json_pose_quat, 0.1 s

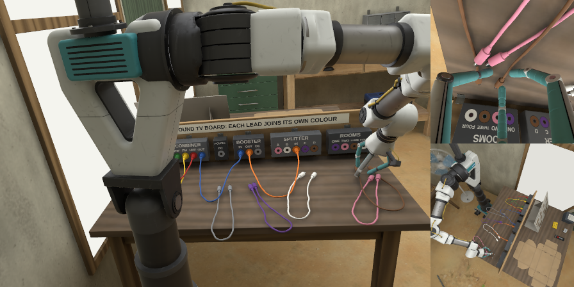R 584 -513 23, 47 22 -86, -1 97 24, 34, tips 0 -27 200, 19 11 199, -19 11 199. Base. Camera -497 -338 616, 87 29 -40, 27 -96 -11
{"arm": {"position": [0.584, -0.513, 0.023], "rotation": [0.240, 0.022, 0.963, 0.119], "gripper": 0.034, "thumb": [0.000, -0.027, 0.200], "index": [0.019, 0.011, 0.199], "middle": [-0.019, 0.011, 0.199]}, "base": [0.000, 0.000, 0.000]}

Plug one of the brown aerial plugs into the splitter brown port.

{"arm": {"position": [0.595, -0.505, 0.031], "rotation": [0.186, -0.075, 0.973, 0.112], "gripper": 0.015, "thumb": [0.000, -0.020, 0.198], "index": [0.014, 0.008, 0.197], "middle": [-0.013, 0.007, 0.198]}}
